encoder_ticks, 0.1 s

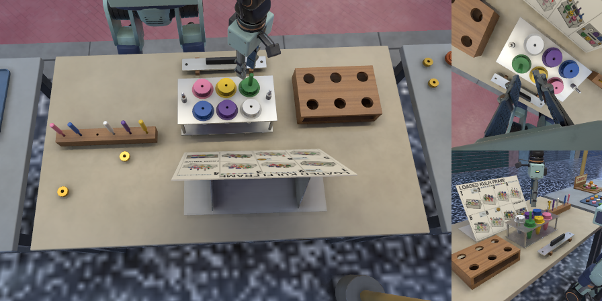R joints -32 21 10 111 -5 48 -3, 364 290 219, 0 0 -100, 75 -66 0, 31. Torso joints 405. Base. Camera 866 207 1022, -32 2 -95, 5 100 1
1679,2282,2163,3315,1994,2596,2010,31,405,0,0,2048

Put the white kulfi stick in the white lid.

1738,2256,2153,3354,2004,2585,1938,31,405,0,0,2048
